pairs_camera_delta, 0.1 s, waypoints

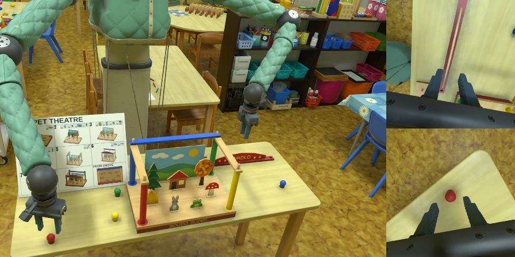R -475 329 1152, -11 84 53, -99 -16 4, 50. L 235 25 1600, -12 84 52, 29 53 -79, 32. Camera 1006, 11 -84 -53

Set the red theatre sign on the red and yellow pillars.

R: position x=+0 y=+0 z=+0 | L: position x=+2 y=+48 z=+37 rotation rx=+0.2 ry=-1.0 rz=-1.3
